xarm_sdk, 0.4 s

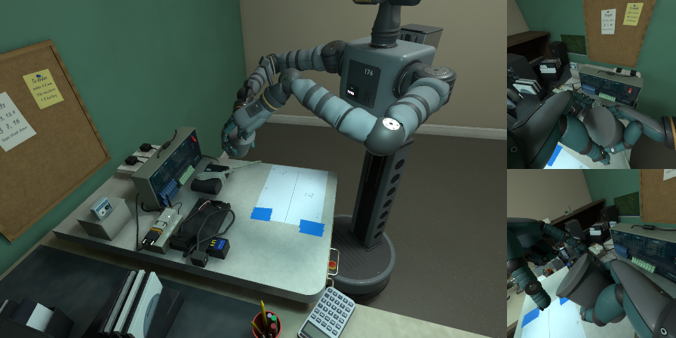R 499 -103 973, 0 84 -55, 100 0 0, 49, tips 13 14 123, 20 79 124, 4 76 125, -12 78 122, -28 84 108. L 502 -84 1047, -2 -52 -85, -100 1 2, 96, tips 15 11 123, 24 -104 125, 6 -105 126, -10 -40 66, -21 -39 60. Camera 774 586 1455, -32 -72 -61, -88 46 -8
right.set_servo_cartesian([499.1, -102.7, 972.6, -179.7, -56.9, 89.7])
right.set_gripper_position(431)
right.move_thumb(13.2, 14.2, 123.3)
right.move_index(20.4, 79.3, 124.3)
right.move_middle(3.7, 76.3, 125.2)
right.move_ring(-12.5, 77.8, 121.6)
right.move_little(-28.0, 84.4, 108.4)
left.set_servo_cartesian([502.2, -83.6, 1047.0, 178.8, -31.3, -90.2])
left.set_gripper_position(850)
left.move_thumb(14.9, 10.6, 123.5)
left.move_index(23.8, -104.2, 124.6)
left.move_middle(6.1, -104.6, 125.6)
left.move_ring(-9.7, -40.1, 66.1)
left.move_little(-21.4, -38.8, 59.6)

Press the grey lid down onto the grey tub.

right.set_servo_cartesian([499.1, -102.5, 972.8, -179.7, -56.9, 89.7])
right.set_gripper_position(299)
right.move_thumb(11.6, 44.2, 117.4)
right.move_index(21.0, 64.3, 123.2)
right.move_middle(4.0, 66.4, 122.3)
right.move_ring(-12.6, 72.8, 120.8)
right.move_little(-27.7, 79.8, 109.1)
left.set_servo_cartesian([502.1, -89.9, 1036.3, 178.8, -31.3, -90.2])
left.move_thumb(14.9, 10.9, 123.4)
left.move_index(23.7, -104.2, 124.6)
left.move_middle(6.0, -104.8, 125.6)
left.move_ring(-9.8, -39.5, 66.1)
left.move_little(-21.3, -38.9, 59.8)
